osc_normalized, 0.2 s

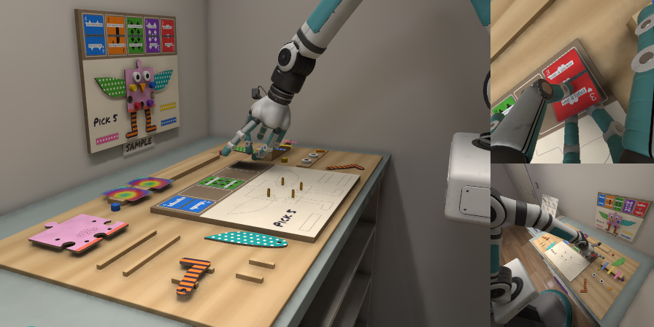R 616 -113 61, 42 -1 -91, -91 1 -42, 8, tips 0 -11 146, 102 -33 138, 9 9 147, -8 10 148, -102 -33 138. Base. Camera 171 903 336, 40 -88 -27, -91 -42 0

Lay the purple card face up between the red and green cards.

[-0.042, 0.000, -0.048, 0.000, 0.000, 0.000, 0.68, 0.000, -0.038, 0.000, 0.048, -0.020, -0.039, 0.011, 0.031, -0.006, -0.017, 0.031, -0.006, -0.053, -0.019, -0.041, 0.000, 0.000, 0.000]
